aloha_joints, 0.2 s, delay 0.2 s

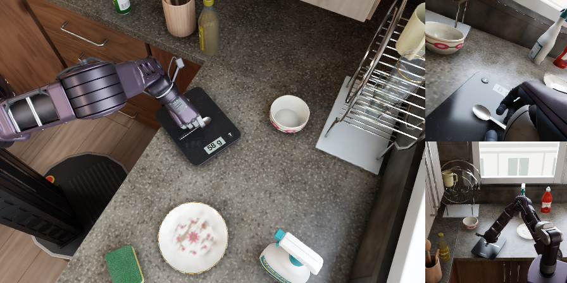R joints -51 145 23 113 -108 69 -14, 497 -303 38, 29 1 -96, 3 -100 0, 15, tips 14 21 90, 14 60 94, 5 37 63, -9 34 55, -18 33 50. Torso joints 649. Camera 266 -720 865, 25 36 -90, 81 -58 -1
[-0.898, 2.530, 0.398, 1.975, -1.879, 1.198, -0.237, 0.18, 0.014, 0.021, 0.090, 0.014, 0.060, 0.094, 0.005, 0.037, 0.063, -0.009, 0.034, 0.055, -0.018, 0.033, 0.050, 0.649]

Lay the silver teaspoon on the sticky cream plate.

[-0.936, 2.488, 0.372, 1.987, -1.956, 1.183, -0.202, 0.18, 0.014, 0.022, 0.089, 0.014, 0.059, 0.092, 0.005, 0.037, 0.063, -0.009, 0.034, 0.055, -0.018, 0.033, 0.050, 0.649]
